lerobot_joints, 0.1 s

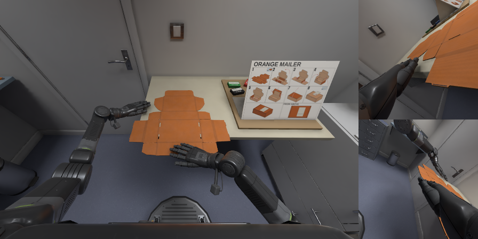R joints -4 28 -29 125 44 -57 -27, 295 -43 845, 12 23 -96, 44 86 26, 29, tips 56 104 74, 26 141 100, 4 154 101, -18 145 97, -40 123 85. L joints 33 24 -10 58 80 -58 -69, 597 252 839, 26 -29 -92, -63 67 -39, 31, tips 56 -104 75, 27 -145 95, 4 -153 102, -17 -145 98, -40 -121 88. Torso joints 357. Base. Camera 71 1 1445, 64 0 -77, 0 -100 0
{"right_j1.pos": -4.3, "right_j2.pos": 28.3, "right_j3.pos": -28.9, "right_j4.pos": 125.2, "right_j5.pos": 44.0, "right_j6.pos": -56.9, "right_j7.pos": -26.6, "right_grip.pos": 30, "right_thumb_x.pos": 55.7, "right_thumb_y.pos": 103.7, "right_thumb_z.pos": 74.3, "right_index_x.pos": 26.3, "right_index_y.pos": 141.1, "right_index_z.pos": 100.1, "right_middle_x.pos": 4.0, "right_middle_y.pos": 153.6, "right_middle_z.pos": 101.5, "right_ring_x.pos": -17.9, "right_ring_y.pos": 144.9, "right_ring_z.pos": 97.2, "right_little_x.pos": -39.7, "right_little_y.pos": 122.7, "right_little_z.pos": 85.4, "left_j1.pos": 33.0, "left_j2.pos": 24.4, "left_j3.pos": -10.0, "left_j4.pos": 58.4, "left_j5.pos": 79.8, "left_j6.pos": -57.8, "left_j7.pos": -68.6, "left_grip.pos": 32, "left_thumb_x.pos": 55.7, "left_thumb_y.pos": -103.5, "left_thumb_z.pos": 74.6, "left_index_x.pos": 26.5, "left_index_y.pos": -145.0, "left_index_z.pos": 95.4, "left_middle_x.pos": 4.3, "left_middle_y.pos": -153.1, "left_middle_z.pos": 102.0, "left_ring_x.pos": -17.4, "left_ring_y.pos": -144.7, "left_ring_z.pos": 97.6, "left_little_x.pos": -39.6, "left_little_y.pos": -120.9, "left_little_z.pos": 87.8, "t1.pos": 357.2, "forward.pos": 0.0, "left.pos": 0.0, "turn_left.pos": 0.0}

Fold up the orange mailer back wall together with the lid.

{"right_j1.pos": -4.6, "right_j2.pos": 28.4, "right_j3.pos": -29.2, "right_j4.pos": 124.0, "right_j5.pos": 44.1, "right_j6.pos": -55.7, "right_j7.pos": -27.5, "right_grip.pos": 31, "right_thumb_x.pos": 55.7, "right_thumb_y.pos": 103.6, "right_thumb_z.pos": 74.3, "right_index_x.pos": 26.8, "right_index_y.pos": 144.1, "right_index_z.pos": 96.6, "right_middle_x.pos": 4.2, "right_middle_y.pos": 153.7, "right_middle_z.pos": 101.4, "right_ring_x.pos": -18.0, "right_ring_y.pos": 145.0, "right_ring_z.pos": 97.1, "right_little_x.pos": -39.7, "right_little_y.pos": 122.9, "right_little_z.pos": 85.8, "left_j1.pos": 33.0, "left_j2.pos": 24.4, "left_j3.pos": -10.0, "left_j4.pos": 58.4, "left_j5.pos": 79.7, "left_j6.pos": -57.8, "left_j7.pos": -68.5, "left_grip.pos": 32, "left_thumb_x.pos": 55.8, "left_thumb_y.pos": -103.5, "left_thumb_z.pos": 74.7, "left_index_x.pos": 26.5, "left_index_y.pos": -145.2, "left_index_z.pos": 95.4, "left_middle_x.pos": 4.6, "left_middle_y.pos": -153.2, "left_middle_z.pos": 101.9, "left_ring_x.pos": -17.8, "left_ring_y.pos": -144.5, "left_ring_z.pos": 98.3, "left_little_x.pos": -39.9, "left_little_y.pos": -122.2, "left_little_z.pos": 84.8, "t1.pos": 357.2, "forward.pos": 0.1, "left.pos": 0.0, "turn_left.pos": 0.0}
